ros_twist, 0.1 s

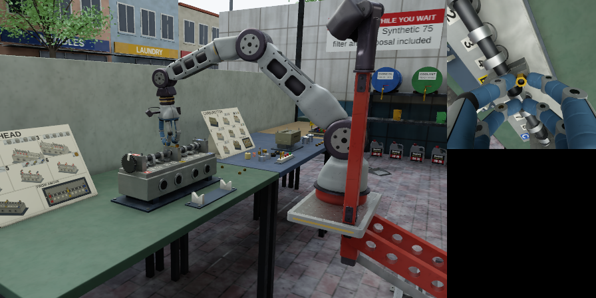R 950 85 198, -3 -7 -100, 91 -41 0, 12, tips 18 -14 147, 18 14 147, -18 8 144, -18 -7 144. Base. Camera 57 1088 441, 53 -83 -20, -84 -54 2

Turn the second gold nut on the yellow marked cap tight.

twist: {linear: {x: 0.035, y: -0.003, z: -0.002}, angular: {x: 0.07, y: 0.05, z: 2.05}}
gripper: {position: 0.013}
thumb: {thumb_x: 0.000, thumb_y: 0.000, thumb_z: 0.000}
index: {index_x: 0.000, index_y: 0.000, index_z: 0.000}
middle: {middle_x: 0.000, middle_y: 0.021, middle_z: 0.003}
ring: {ring_x: 0.000, ring_y: -0.021, ring_z: 0.003}
cmd_vel: {linear: {x: 0.000, y: 0.000}, angular: {z: 0.00}}
